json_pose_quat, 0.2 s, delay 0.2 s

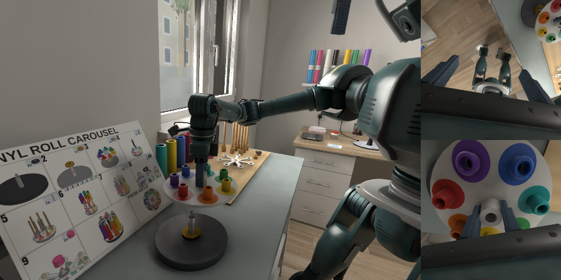R 534 -201 139, 0 0 -100, -42 -91 0, 34. L 401 114 503, 0 0 -100, 0 -100 0, 110. Base. Camera 699 343 426, -31 -91 -29, -95 32 4
{"right": {"position": [0.534, -0.201, 0.139], "rotation": [0.001, -0.977, 0.214, 0.001], "gripper": 0.034}, "left": {"position": [0.401, 0.114, 0.503], "rotation": [0.000, -1.000, -0.001, 0.000], "gripper": 0.110}, "base": [0.000, 0.000, 0.000]}

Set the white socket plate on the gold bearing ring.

{"right": {"position": [0.575, -0.132, 0.137], "rotation": [0.003, -0.969, 0.246, -0.002], "gripper": 0.022}, "left": {"position": [0.401, 0.115, 0.503]}}
